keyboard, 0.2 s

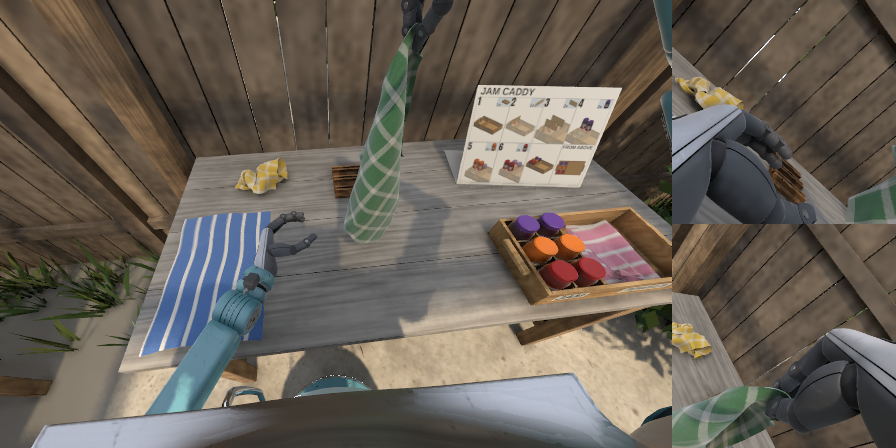R 106 108 392, 0 98 20, -52 -18 83, 0, tips 16 42 124, 22 50 126, 4 46 125. L -72 453 333, 86 0 51, 51 0 -86, 51, tips 15 -14 124, 21 -80 125, 4 -79 125. Base. Camera 1394, 0 80 60, 100 0 0

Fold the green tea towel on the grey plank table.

R> r1 w1 i4 q3 l6
